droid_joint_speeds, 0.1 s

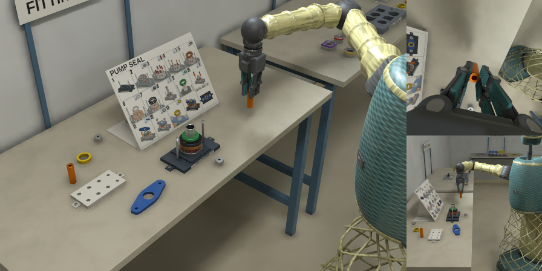R joints 118 91 72 132 96 98 -9, 479 -455 155, -1 0 -100, -77 63 0, 19. Torso joints 620. Base. Camera 632 1158 1112, 1 -81 -58, -100 -1 0

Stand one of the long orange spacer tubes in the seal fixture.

[0.01, -0.58, -0.03, -0.23, 0.16, -0.17, 0.29, 0.90, 0.000, 0.000, 0.000, 0.00]
